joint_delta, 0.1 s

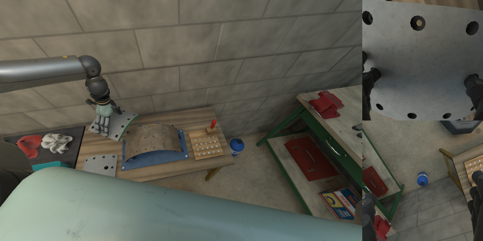R joints 134 -12 93 116 74 41 71, 358 -489 1360, 0 0 -100, 0 100 0, 126, tips 0 -75 145, 23 74 147, 0 74 147, -23 74 147. L joints 100 64 -119 102 -79 -2 -61, 443 443 1064, -11 12 -99, 98 -12 -12, 110, tips 0 65 145, 23 -80 144, 0 -62 146, -23 -80 144. Torso joints 937. Base. Head 10 56. Camera 126 15 1651, 55 10 -83, 17 -98 0

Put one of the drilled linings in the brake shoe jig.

R500501499500500500499500 L588418429551486554516484t500461500i500502501m500560492r500502501 B500500500 E499500
